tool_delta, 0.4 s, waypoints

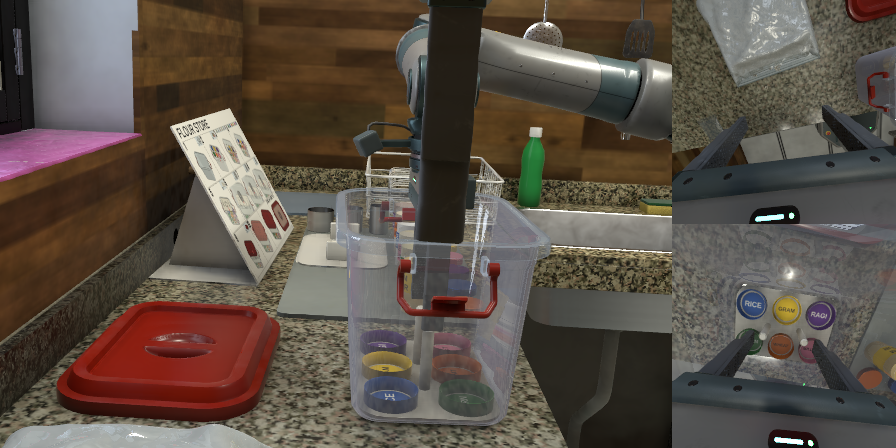R 122 291 841, 0 100 0, -1 0 100, 100. L 69 83 444, 0 100 0, 14 0 99, 128. Base. Camera 392, 1 23 97, 100 -4 0

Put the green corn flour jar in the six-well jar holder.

R499511368500500503500 L500500500 B500500500
